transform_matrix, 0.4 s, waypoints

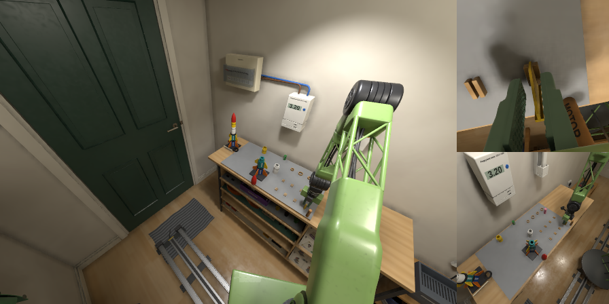R 661 -185 35, 0 0 -100, -53 -85 0, 18. Base. Camera 24 210 931, 76 14 -63, 18 -98 0
matrix: 0.846 -0.533 -0.005 0.661 -0.533 -0.846 0.001 -0.185 -0.005 0.001 -1.000 0.035; gripper: 0.018
base: 0.000 0.000 0.000

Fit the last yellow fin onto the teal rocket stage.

matrix: 0.846 -0.533 -0.004 0.660 -0.533 -0.846 0.002 -0.185 -0.004 0.001 -1.000 0.035; gripper: 0.000
